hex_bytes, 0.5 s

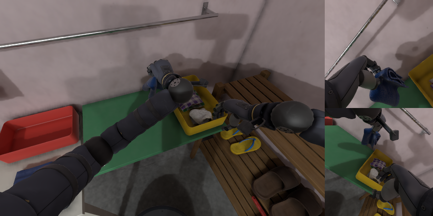R 211 445 308, -13 99 10, -37 -14 92, 33, tips 15 23 124, 21 71 125, 4 71 125, -12 72 122, -28 74 110. L -13 388 501, -30 79 53, 19 59 -78, 6, tips 14 -40 123, 21 -61 125, 4 -61 125, -13 -56 122, -27 -58 109. Base. Head 0 50. Camera 1417, 0 77 64, 100 0 0

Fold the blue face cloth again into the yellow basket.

800800800800800800A76800800800800800800800800800800800800800800800800800800800800800FFF800800800800800800800800800800800800800800800800800575800800
